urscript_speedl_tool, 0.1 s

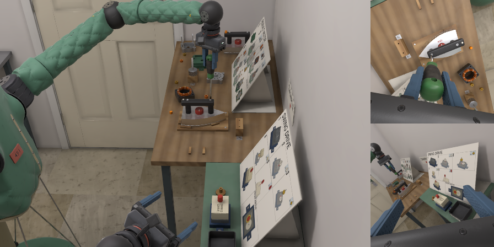R -70 834 758, 58 22 78, 73 27 -63, 110. L 52 866 1543, -4 100 -4, -77 -1 64, 31. Base. Camera 1151, -3 60 80, 100 5 0

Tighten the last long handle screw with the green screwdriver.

speedl(in_tool([0.000, 0.000, 0.000, 0.00, 0.00, 0.00]), a=5) # right
rq_move(0) # right
speedl(in_tool([-0.002, -0.006, -0.006, 0.15, -0.06, -2.00]), a=5) # left
rq_move(204) # left
set_base([0.000, 0.000, 0.00])
